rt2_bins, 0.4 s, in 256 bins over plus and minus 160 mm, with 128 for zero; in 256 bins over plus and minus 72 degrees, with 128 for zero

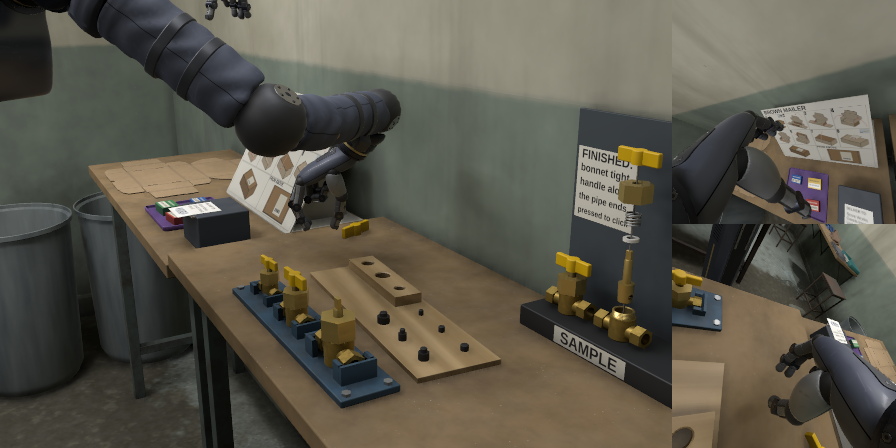R 420 -385 75, 5 2 -100, -34 94 0, 33, tips 15 22 124, 24 71 125, 6 71 125, -10 41 66, -21 39 60. L 580 -94 428, 0 0 -100, -100 0 0, 96, tips 15 12 123, 21 -106 124, 4 -106 125, -13 -107 122, -28 -104 102. Base. Camera -624 -1000 448, 83 47 -30, 48 -88 -3

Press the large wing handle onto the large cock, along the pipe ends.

0 200 135 116 131 125 96 165 128 128 128 128 128 128 128 128 128 128 128 128 128 128 128 128 128 128 128 128 128 0 128 128 128 128 128 128 128 128 128 128 128 128 128 128 128 128 128 128
